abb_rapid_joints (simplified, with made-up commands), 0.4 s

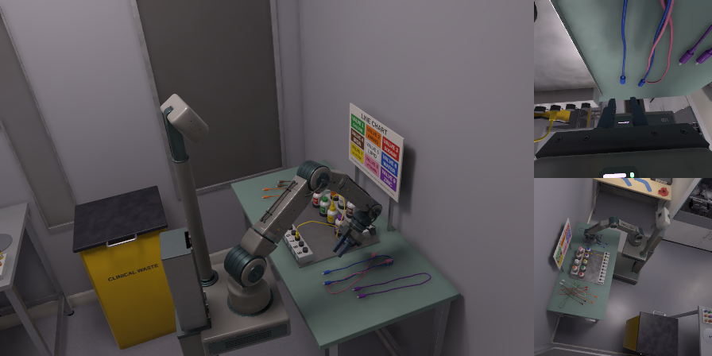R joints -25 52 -9 88 12 84 2, 455 162 95, -67 -11 -73, 15 -99 1, 25. Torso joints 582. Base. Camera -50 -1080 1295, 16 83 -53, 97 -24 -9
MoveAbsJ [-24.8,51.7,-8.8,88.1,11.8,84.0,2.2], v10, fine, tool0;
g_MoveTo 25.2;
Set_torso [582.0];
Set_base [0.0,0.0,0.0];

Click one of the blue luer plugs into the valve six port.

MoveAbsJ [-24.2,56.1,-8.1,86.3,11.9,83.6,1.3], v80, fine, tool0;
